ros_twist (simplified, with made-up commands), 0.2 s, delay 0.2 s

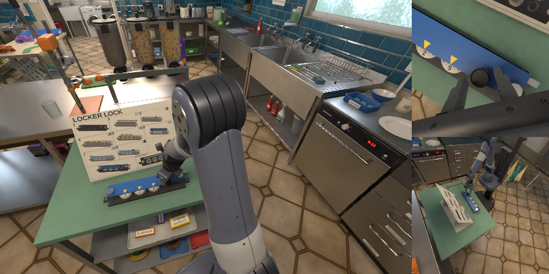R 490 81 59, 28 20 -94, 60 -80 1, 45. Base. Camera 17 118 693, 67 -31 -67, -42 -91 0

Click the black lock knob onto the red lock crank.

twist: {linear: {x: -0.100, y: -0.020, z: 0.178}, angular: {x: -0.22, y: 0.02, z: -0.03}}
gripper: {position: 0.045}
cmd_vel: {linear: {x: 0.000, y: 0.000}, angular: {z: 0.00}}
